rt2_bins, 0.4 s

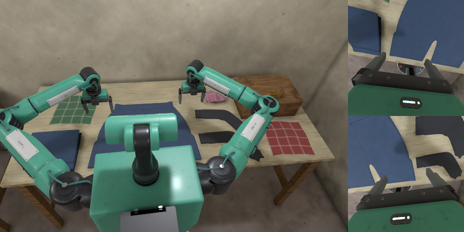R 602 -262 274, 0 0 -100, 0 -100 0, 110. L 558 217 295, 0 0 -100, 0 -100 0, 110. Base. Camera -310 -11 1169, 66 -12 -74, -14 -99 3

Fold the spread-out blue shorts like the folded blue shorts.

0 128 128 128 128 128 128 0 128 128 128 128 128 128 0 129 155 128
